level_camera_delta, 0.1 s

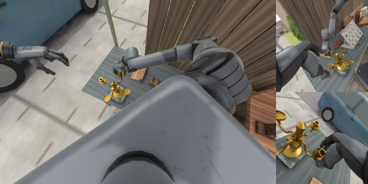R -137 624 400, 1 100 -4, -98 2 21, 46, tips 17 15 123, 26 78 125, 6 78 124, -13 40 67. L -396 384 281, 30 95 -10, -80 20 -57, 67, tips 17 -5 124, 27 -88 125, 6 -88 125, -13 -41 67. Base. Head -35 69. Camera 832, 0 93 36, 100 0 0

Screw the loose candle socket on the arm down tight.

R500500500500500500494t500505500i500495500m500495500r500500500 L500500500500500500501t500500500i500500500m500500500r500500500 B500500500
